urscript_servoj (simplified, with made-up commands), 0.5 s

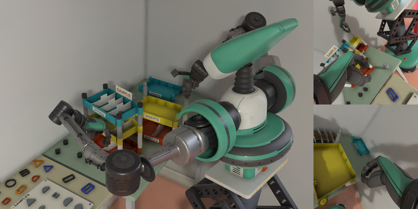R joints 140 31 -111 136 86 -96 134, 377 -98 227, 7 -4 -100, 79 -60 8, 6, tips 15 37 124, 24 56 125, 6 59 125, -10 42 56, -22 42 51. L joints 84 91 -71 98 134 -92 -88, 381 381 196, 0 -10 -99, 12 99 -10, 24, tips 15 -27 124, 24 -66 126, 6 -67 125, -10 -41 66, -22 -39 59. Torso joints 220. Base. Camera -424 909 978, 59 -60 -53, -70 -72 3
right: servoj([2.4458, 0.5461, -1.9411, 2.3721, 1.5054, -1.6834, 2.3457])
right: rq_move(240)
right: set_thumb([0.015, 0.037, 0.124])
right: set_index([0.024, 0.056, 0.125])
right: set_middle([0.006, 0.059, 0.125])
right: set_ring([-0.010, 0.042, 0.056])
right: set_little([-0.022, 0.042, 0.051])
left: servoj([1.4581, 1.5846, -1.2431, 1.7084, 2.3310, -1.6030, -1.5395])
left: rq_move(190)
left: set_thumb([0.015, -0.027, 0.124])
left: set_index([0.024, -0.066, 0.126])
left: set_middle([0.006, -0.067, 0.125])
left: set_ring([-0.010, -0.041, 0.066])
left: set_little([-0.022, -0.039, 0.059])
set_torso([0.220])
set_base([0.000, 0.000, 0.0000])

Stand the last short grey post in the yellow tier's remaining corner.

right: servoj([2.5257, 0.6555, -1.8629, 2.3578, 1.5910, -1.7473, 2.2052])
right: rq_move(192)
right: set_thumb([0.015, 0.028, 0.124])
right: set_index([0.024, 0.067, 0.125])
right: set_middle([0.006, 0.067, 0.125])
right: set_ring([-0.010, 0.040, 0.061])
right: set_little([-0.022, 0.040, 0.055])
left: servoj([1.4578, 1.5845, -1.2433, 1.7096, 2.3306, -1.6020, -1.5388])
left: rq_move(191)
left: set_thumb([0.016, -0.027, 0.124])
left: set_little([-0.021, -0.039, 0.059])
set_base([0.000, 0.000, 0.0002])
